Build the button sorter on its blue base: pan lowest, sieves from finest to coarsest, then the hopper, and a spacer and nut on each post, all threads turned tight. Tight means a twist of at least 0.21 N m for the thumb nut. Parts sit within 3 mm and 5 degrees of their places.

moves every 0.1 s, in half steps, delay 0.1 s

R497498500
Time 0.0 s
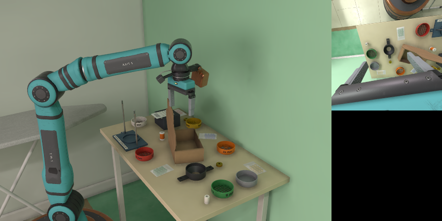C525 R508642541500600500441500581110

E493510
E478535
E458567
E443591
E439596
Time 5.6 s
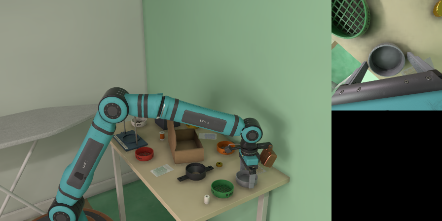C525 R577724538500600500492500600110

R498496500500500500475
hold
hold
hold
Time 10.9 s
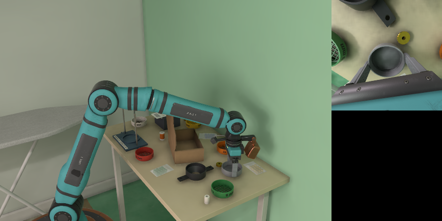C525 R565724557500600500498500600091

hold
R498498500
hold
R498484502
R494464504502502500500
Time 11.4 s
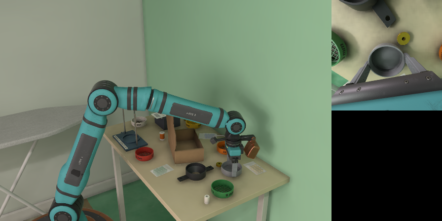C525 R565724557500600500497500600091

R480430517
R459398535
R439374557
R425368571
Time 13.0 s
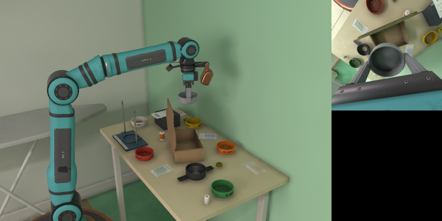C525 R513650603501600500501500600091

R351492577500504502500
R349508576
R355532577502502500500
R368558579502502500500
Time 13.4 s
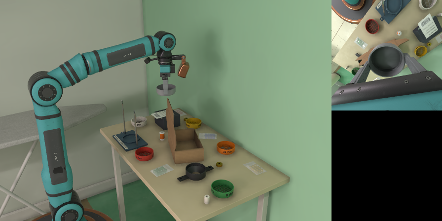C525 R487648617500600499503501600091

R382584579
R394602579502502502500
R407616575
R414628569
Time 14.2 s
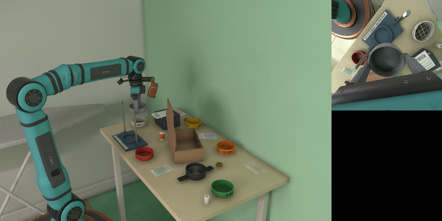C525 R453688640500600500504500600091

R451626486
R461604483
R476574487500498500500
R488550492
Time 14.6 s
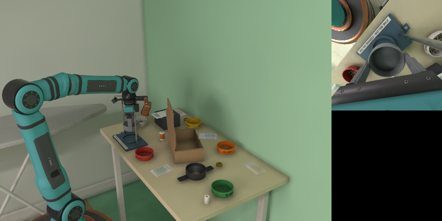C525 R445710638500600501503499600091

R496530498
R500516500
hold
R500502498
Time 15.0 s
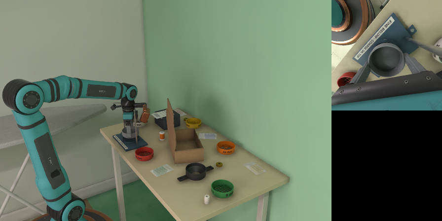C525 R444716638500600500502500600091

R498498498
hold
hold
hold
hold
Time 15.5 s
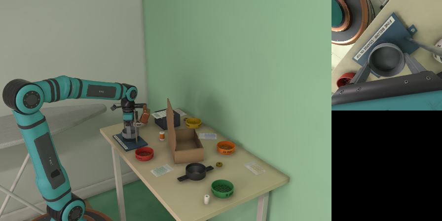C525 R444716638500600500502500600091

hold
R500500498
hold
hold
R500498498
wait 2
R498502496
R496508494498500500500
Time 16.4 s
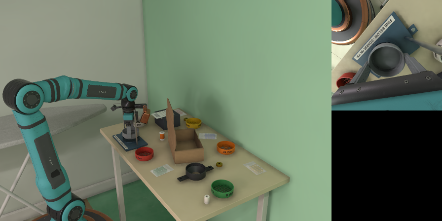C525 R444717638500600500502500600091

R496512494
R498514496
R498514498
R498514498
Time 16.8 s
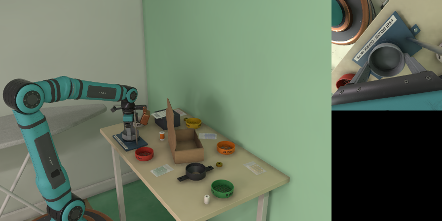C525 R444719637500600499502501600091

R498510498
R498506498
hold
hold
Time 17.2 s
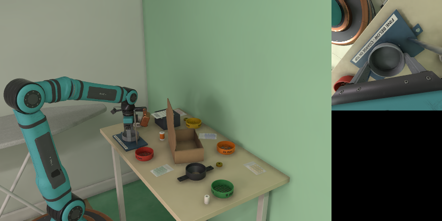C525 R444721637500600499502501600091

hold
R500498498500500500519
hold
hold
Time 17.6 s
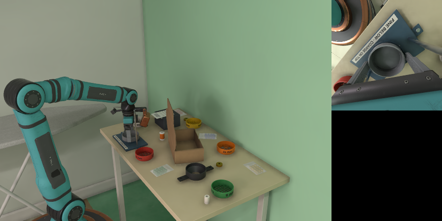C525 R444721637500600499502501600110

hold
R498494500
R500476500
R502452504502500500500
R516416516502502500500
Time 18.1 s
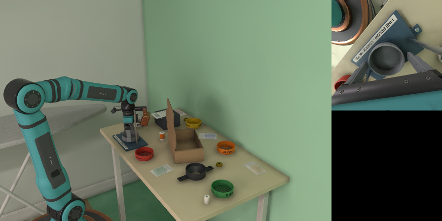C525 R444718637500600499502501600110

R533390531502504498500
R555380553500508500500
R572386568500510500500
R590406582500516500500
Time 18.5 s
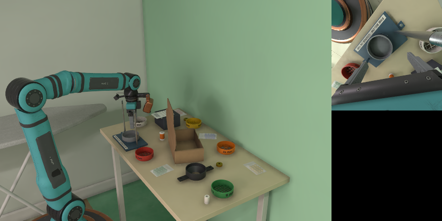C525 R452698645500600500506500600110

R606428586500522500500
R621462580500530500500
R635494568500534500500
R645522556500538500500
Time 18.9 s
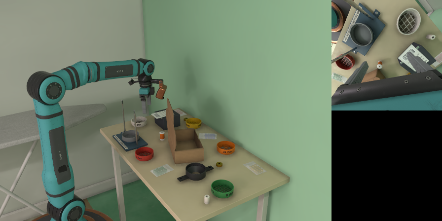C525 R473690659500600500522500598110

R646536549500538500492
R648544545502540499500
R646548539501538497500
R646554536501538497500
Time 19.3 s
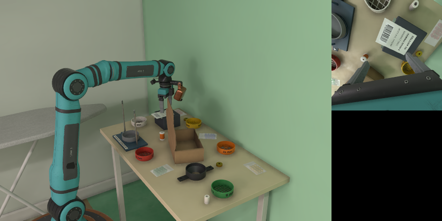C525 R499697668499600500545500589102

R642558534499536498500
R634560532500534500500
R620558527500532500500
R593552519502524499500
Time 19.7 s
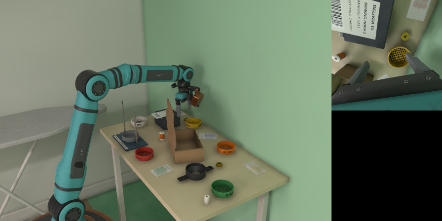C525 R523708674499600500563501578102

R564544513500516497500
R532534506500508497500
R511526503
R506522500500502500500
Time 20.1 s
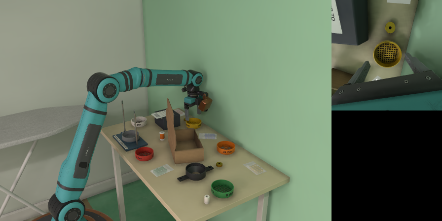C525 R531713676501600501568499573099

R504520502
hold
R503510500
hold
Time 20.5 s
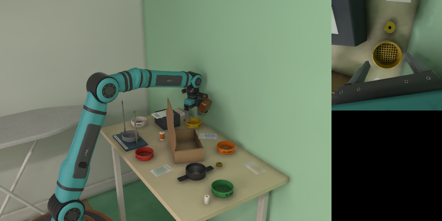C525 R531715676502600502568498573098

hold
R504522502
R504538502
R504552502
R506554500
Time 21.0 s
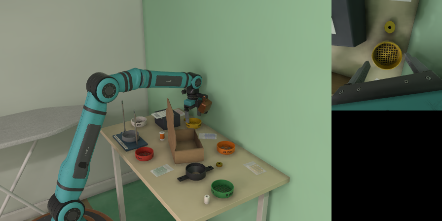C525 R531718676502600502568497573097

R506544500
R504532499497502506488
R504520502
hold
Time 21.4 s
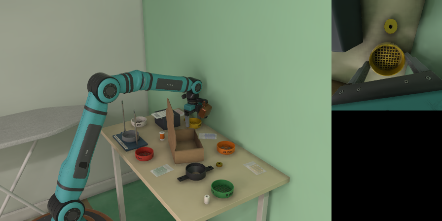C525 R532724676501600502568498573092

hold
R500508500497500503493
R500508500497500503504
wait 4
R499484499496500504500
R499458496494496505500
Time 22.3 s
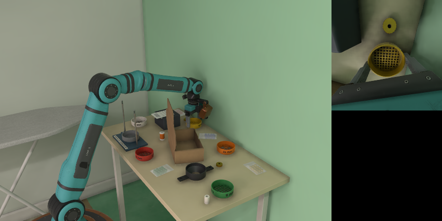C525 R532724676501600501569499573091

R495418483496484504500
R489384469497464500500
R472374458496446498500
R450392461497436500500
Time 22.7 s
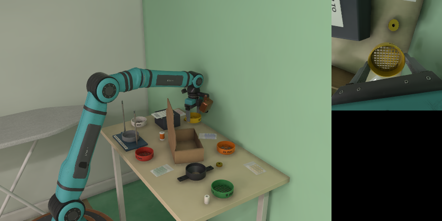C525 R530708672500600500557500582091

R411422470497426502500
R374442478499422503500
R345462485501418502500
R335476486502416499500
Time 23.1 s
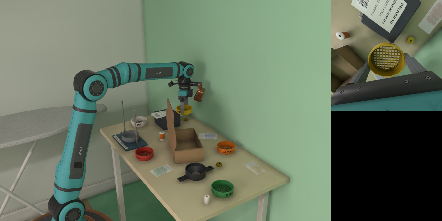C525 R511697667499600499513501599091

R334490478502414502500
R338498466500414502500
R349506441500416502500
R358512421501416502500
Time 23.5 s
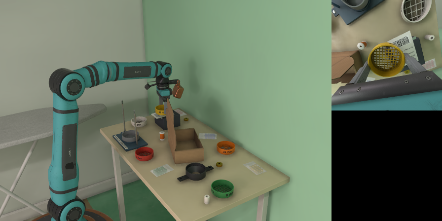C525 R482696662500600498461501592091

R368520402501418503500
R373526397501420503500
R376534408500426503500
R380538425501432501500
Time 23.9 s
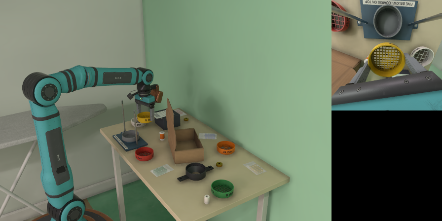C525 R459701645499600499421500562091

R401538448501448502500
R427534466500462500500
R460530483
R481526493
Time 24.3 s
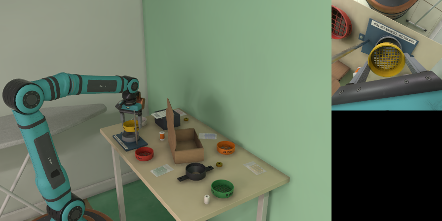C525 R445708638500600499408500538091

R497518497
R499512498
hold
hold
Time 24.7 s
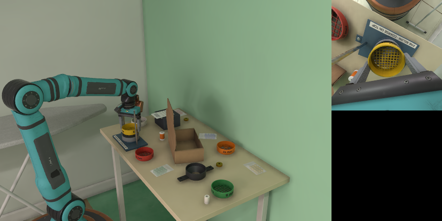C525 R444711638499600499408500538091

R499498498500498500500
hold
hold
R497502499503500501500
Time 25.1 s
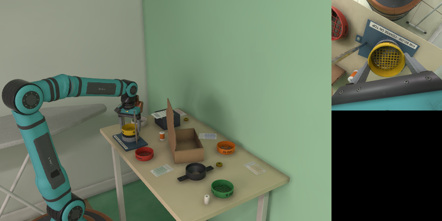C525 R444711638499600499407500538091

R497508497503502503500
R497512497
R497514499503500501500
R497514499
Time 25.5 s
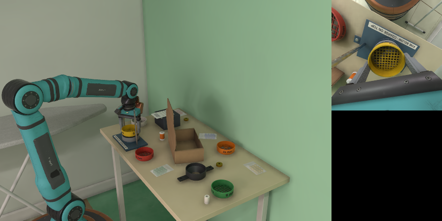C525 R444713637498600500408498538091

R497512499
R499510498
R499506498
hold
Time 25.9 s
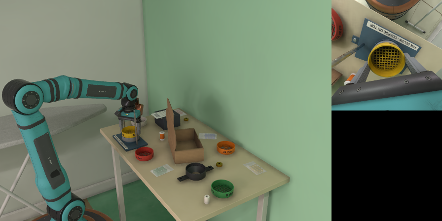C525 R444716637498600501407498538091

hold
R499500498500500500519
hold
hold
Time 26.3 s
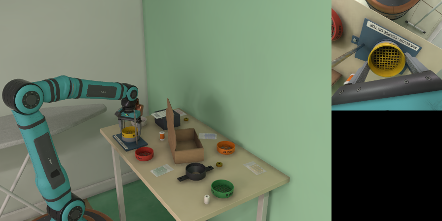C525 R444716637498600501407498538110

hold
R497494499
R499476498497500499500
R501450497497500497500
R506410493
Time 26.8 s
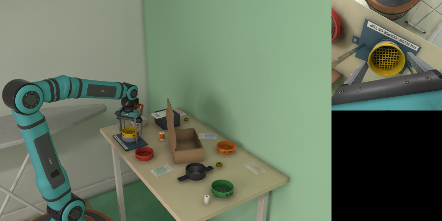C525 R444714637498600500407498538110

R510380487499498498500
R523374471500492500500
R538388455500488500500
R559420425500480500500
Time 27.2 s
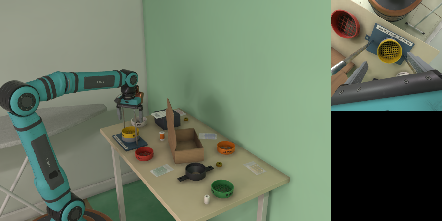C525 R448692633499600499406500534110

R576452398500476500500
R583486376498474501500
R582506364498476501500
R570522357498480500500
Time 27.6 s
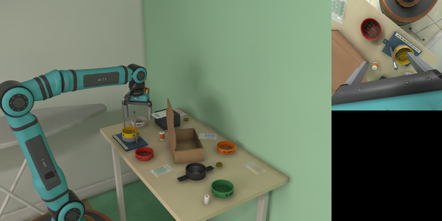C525 R461687613499600500402499520110

R557528351500484498500
R540532347498490498500
R531534344498494498500
R528536343498494498500
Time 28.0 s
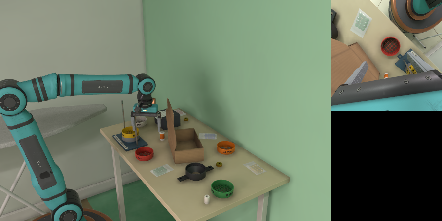C525 R470692587499600500401499513110

R531536343498492498500
R532536343498492500500
R534536346498492500500
R538536346
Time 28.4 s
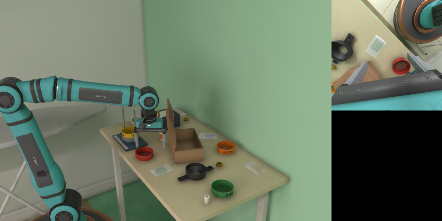C525 R476698560499600500400499508110

R542534346498496498500
R560530355498500498500
R582528370498504500500
R614524402496512500500
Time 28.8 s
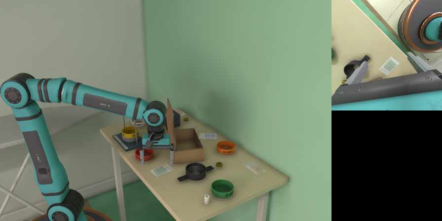C525 R486704534499600500400499507110

R636524434496518500500
R651520462498522498500
R656520475498524498500
R657518481500524498500
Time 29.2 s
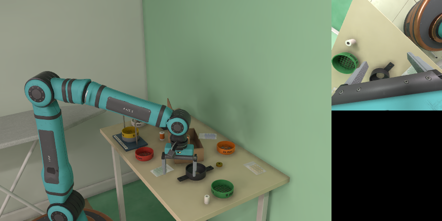C525 R512707525499600500402499519110

R656516486500524498500
R647516488500522498500
R632516490499520498500
R605518492499516498500
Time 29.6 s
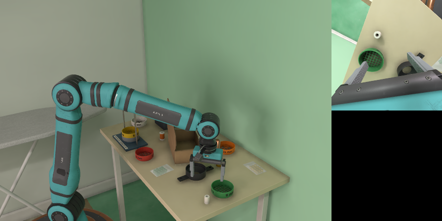C525 R538711522499600499406499533110

R575520495499510498500
R540522498499506498500
R515522500
R500516500
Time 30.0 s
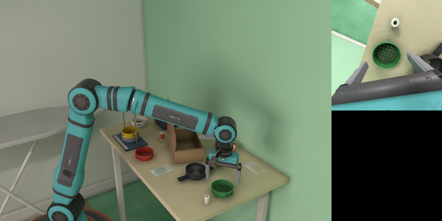C525 R549715521499600499407499538110

R497510499
hold
hold
R498498501
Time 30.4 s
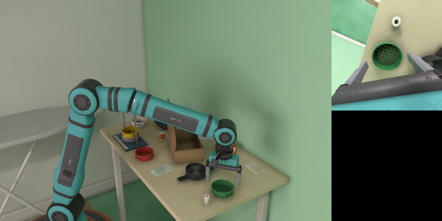C525 R549717521499600499407500538110

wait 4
R496496502
hold
hold
hold
R498510501
R498522501
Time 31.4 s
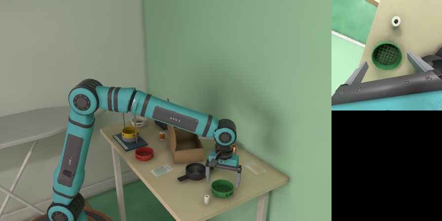C525 R548717521499600499407500538110

R498534501
R496534502
R496526500
R496516500
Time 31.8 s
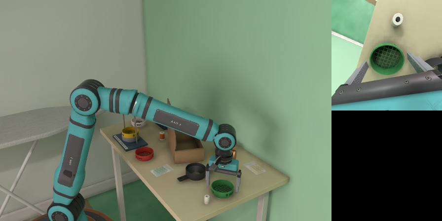C525 R548723522499600499407500538110

hold
R498500501
hold
R498496501500500500475
hold
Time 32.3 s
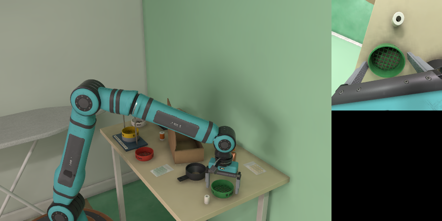C525 R548724522499600499407500538110

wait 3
R498498501500500500494
hold
hold
R496476500
R486452502
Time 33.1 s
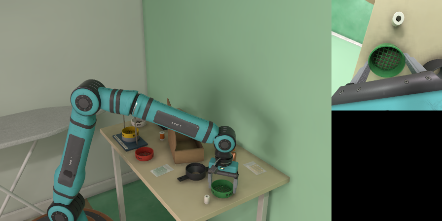C525 R548724522499600499407500538090

R454424504500498500500
R416412506500496500500
R376422509500494500500
R352444513500494500500
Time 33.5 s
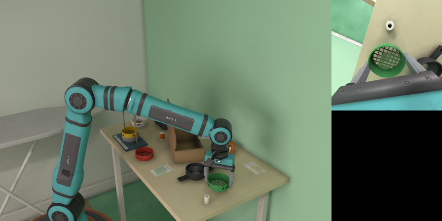C525 R539712522499600499407500536090

R341470516500494500500
R338482517500494500500
R336490523
R337492531501496502500
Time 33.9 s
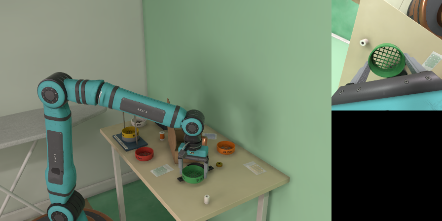C525 R512706525500600499405500533090

R342492545
R350492561
R361490582501498502500
R370492597
